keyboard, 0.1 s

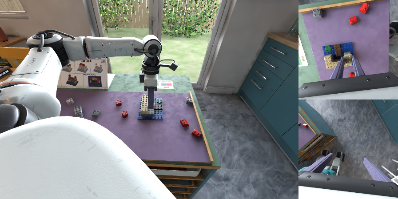R 396 155 -90, 0 100 0, 67 0 -74, 128. L 8 407 443, 0 100 -1, -4 -1 -100, 30. Base. Head 48 41. Camera 503, 0 66 76, 100 0 0

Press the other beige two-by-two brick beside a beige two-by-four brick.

L> f3 x29
